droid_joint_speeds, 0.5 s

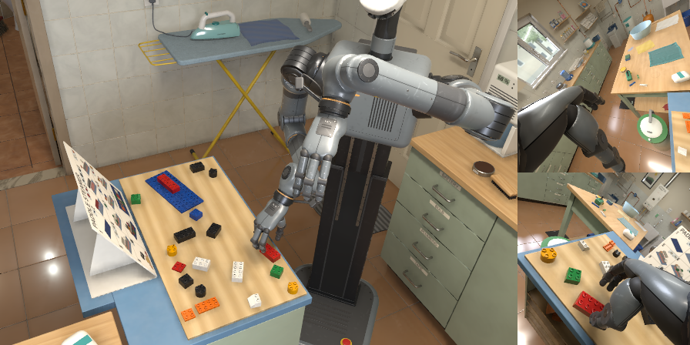R joints -30 13 -35 123 -36 -70 61, 367 -182 69, 1 1 -100, 89 -46 0, 52, tips 17 12 124, 27 80 125, 6 81 124, -13 40 67. L joints 104 40 -62 75 -107 91 -124, 593 -43 539, 0 0 -100, -100 0 0, 96, tips 17 13 122, 29 -106 123, 6 -107 125, -18 -107 121. Torso joints 830. Camera 1415 114 1191, -75 -25 -62, -35 93 5

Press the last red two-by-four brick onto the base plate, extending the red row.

[0.02, -0.01, -0.01, -0.04, -0.02, -0.01, 0.03, 0.46, 0.000, 0.000, 0.000, 0.000, 0.000, 0.000, 0.000, 0.000, 0.000, 0.000, 0.000, 0.000, 0.00, 0.00, 0.00, 0.00, 0.00, 0.00, 0.00, 0.00, 0.000, 0.000, 0.000, 0.000, 0.000, 0.000, 0.000, 0.000, 0.000, 0.000, 0.000, 0.000, 0.000]
